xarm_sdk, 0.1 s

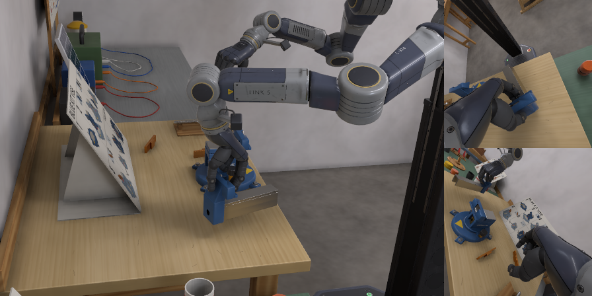R 472 -259 191, 33 8 -94, 71 63 30, 26, tips 15 18 124, 15 75 126, 6 44 74, -10 40 66, -22 39 60. L 589 211 123, 32 11 -94, 89 31 34, 26, tips 15 -27 124, 24 -69 126, 6 -67 125, -10 -42 56, -22 -42 51. Base. Camera 823 1211 692, -21 -88 -42, -98 21 4
right.set_servo_cartesian([472.3, -259.3, 190.8, 162.3, 8.8, 128.7])
right.set_gripper_position(232)
right.move_thumb(14.8, 18.0, 124.3)
right.move_index(15.1, 74.9, 125.7)
right.move_middle(6.3, 43.6, 74.2)
right.move_ring(-9.9, 40.0, 65.8)
right.move_little(-21.5, 38.7, 59.7)
left.set_servo_cartesian([589.2, 210.5, 123.1, 160.2, 0.1, 109.1])
left.set_gripper_position(228)
left.move_thumb(14.8, -27.3, 123.8)
left.move_index(23.8, -68.7, 125.8)
left.move_middle(6.1, -67.3, 125.4)
left.move_ring(-9.6, -42.0, 56.1)
left.move_little(-21.7, -41.6, 50.8)
base.move(0.0, 0.0, 0.0)

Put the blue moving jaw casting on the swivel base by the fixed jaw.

right.set_servo_cartesian([471.5, -259.7, 191.0, 162.2, 8.8, 128.7])
right.set_gripper_position(234)
right.move_thumb(14.2, 18.2, 124.3)
right.move_index(14.9, 74.8, 125.7)
right.move_middle(6.1, 43.8, 73.7)
right.move_ring(-9.9, 40.0, 65.7)
right.move_little(-21.3, 38.7, 59.7)
left.set_servo_cartesian([586.6, 217.9, 128.4, 160.3, 0.1, 117.6])
left.set_gripper_position(98)
left.move_thumb(17.6, -49.3, 116.5)
left.move_index(21.9, -53.3, 121.6)
left.move_middle(6.1, -57.0, 121.1)
left.move_ring(-9.7, -42.1, 55.9)
left.move_little(-21.4, -41.6, 50.7)
